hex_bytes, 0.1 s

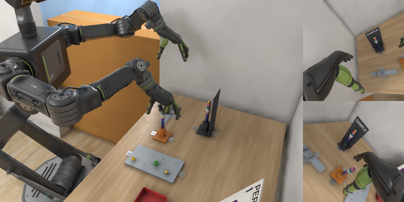R 40 610 822, -2 100 -1, 98 2 -20, 96, tips 15 -12 123, 23 105 124, 6 106 125, -10 40 65, -22 39 58. L 84 469 1042, 0 100 0, -99 0 14, 96, tips 15 12 123, 21 -106 124, 4 -106 125, -13 -107 122, -28 -104 102. Base. Camera 1515, -1 56 83, 100 1 0

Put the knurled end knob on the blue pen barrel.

7E58027F78008008000EB8018AA81E7FF78480E7FE794801800800800800800800800800800800800800000800800800800800800800800800800800800800800800800800800
